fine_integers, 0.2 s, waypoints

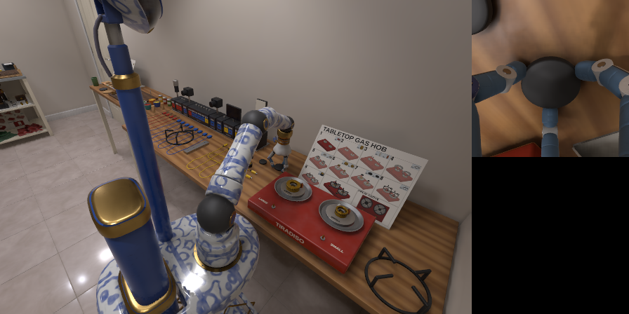R 613 245 17, 1 1 -100, 65 -76 0, 54, tips 0 -34 146, 30 18 146, -31 17 146. Base. Camera -172 -395 731, 50 66 -56, 80 -60 1
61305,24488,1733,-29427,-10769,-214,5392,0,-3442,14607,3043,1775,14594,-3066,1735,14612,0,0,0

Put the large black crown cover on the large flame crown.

61250,24432,3301,-29430,-10770,-218,3925,0,-2296,14292,1399,789,14052,-1408,808,14040,2,0,1
